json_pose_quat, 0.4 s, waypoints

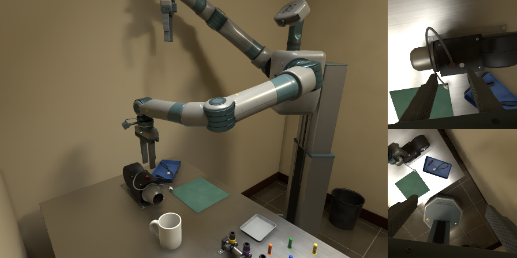R 661 -40 693, 0 0 -100, 0 -100 0, 128. L 732 281 169, 0 0 -100, 65 -76 0, 55. Camera 500 1206 658, 3 -94 -33, -100 -3 -1
{"right": {"position": [0.661, -0.040, 0.693], "rotation": [0.001, 1.000, -0.001, -0.001], "gripper": 0.128}, "left": {"position": [0.732, 0.281, 0.169], "rotation": [0.001, 0.937, 0.349, -0.001], "gripper": 0.055}}

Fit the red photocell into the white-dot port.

{"left": {"position": [0.732, 0.281, 0.237], "rotation": [-0.002, 0.937, 0.351, 0.000], "gripper": 0.060}}
